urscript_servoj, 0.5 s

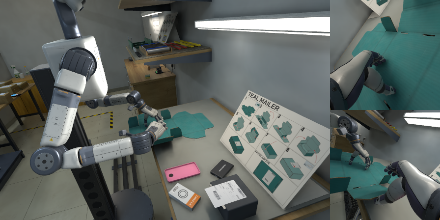R joints -33 23 17 119 95 -63 -64, 317 -206 1026, 16 55 -82, 60 60 52, 84, tips 15 -3 125, 21 96 125, 4 96 125, -12 97 122, -27 96 107. L joints -15 14 -33 120 0 -62 6, 342 42 931, 1 -1 -100, -86 51 -2, 84, tips 15 3 125, 21 -96 125, 4 -96 125, -12 -97 122, -27 -97 106. Torso joints 914. Base. Camera 223 -960 1540, 18 87 -45, 96 -26 -11
servoj([-0.5768, 0.3985, 0.2923, 2.0852, 1.6590, -1.0960, -1.1197]) # right
rq_move(33) # right
set_thumb([0.015, -0.003, 0.125]) # right
set_index([0.021, 0.096, 0.125]) # right
set_middle([0.004, 0.096, 0.125]) # right
set_ring([-0.012, 0.097, 0.122]) # right
set_little([-0.027, 0.096, 0.107]) # right
servoj([-0.2596, 0.2457, -0.5725, 2.0912, 0.0055, -1.0809, 0.0973]) # left
rq_move(33) # left
set_thumb([0.015, 0.003, 0.125]) # left
set_index([0.021, -0.096, 0.125]) # left
set_middle([0.004, -0.096, 0.125]) # left
set_ring([-0.012, -0.097, 0.122]) # left
set_little([-0.027, -0.097, 0.106]) # left
set_torso([0.914])
set_base([0.000, 0.000, 0.0000])

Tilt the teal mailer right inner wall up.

servoj([-0.4076, 0.4726, 0.0209, 2.3280, 1.2351, -1.1023, -0.7262]) # right
rq_move(42) # right
set_thumb([0.016, 0.000, 0.124]) # right
set_ring([-0.012, 0.096, 0.122]) # right
set_little([-0.027, 0.097, 0.106]) # right
servoj([-0.2636, 0.2540, -0.5715, 2.0660, 0.0114, -1.0432, 0.0926]) # left
rq_move(73) # left
set_thumb([0.012, -0.004, 0.125]) # left
set_middle([0.004, -0.099, 0.126]) # left
set_ring([-0.013, -0.097, 0.122]) # left
set_base([0.000, 0.000, 0.0001])
